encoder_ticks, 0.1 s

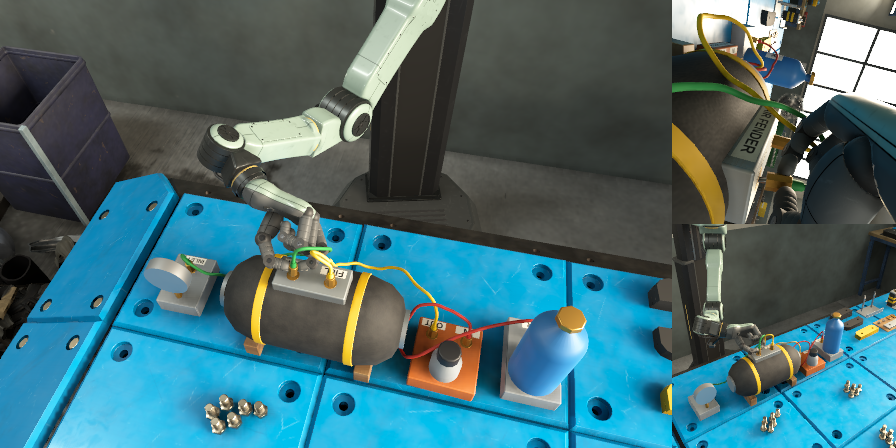R joints 46 44 74 74 -93 -132, 724 -321 1025, 91 2 -40, 3 99 10, 2, tips 19 40 129, 27 68 130, 8 54 75, -14 52 67. Torso joints 545. Base. Camera 1201 -238 1790, -60 -1 -80, 2 100 -3
2568,2551,2889,2894,992,548,2,19,40,129,27,68,130,8,54,75,-14,52,67,545,0,0,2048

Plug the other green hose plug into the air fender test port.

2571,2582,2822,2910,954,505,0,24,57,120,27,53,122,8,54,75,-14,52,67,544,0,0,2048
